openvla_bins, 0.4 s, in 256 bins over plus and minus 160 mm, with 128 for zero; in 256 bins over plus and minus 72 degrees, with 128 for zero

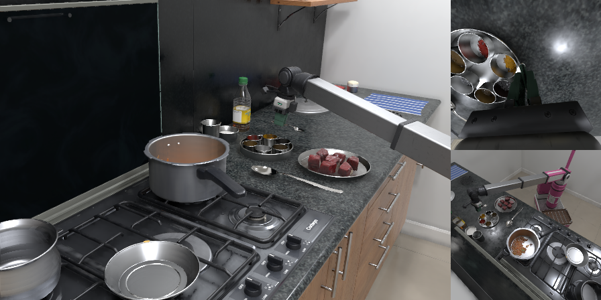R 213 -111 1711, -16 88 44, 50 -31 81, 8. Camera 622, 3 -93 -38

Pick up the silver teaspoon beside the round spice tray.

102 117 112 138 105 140 0
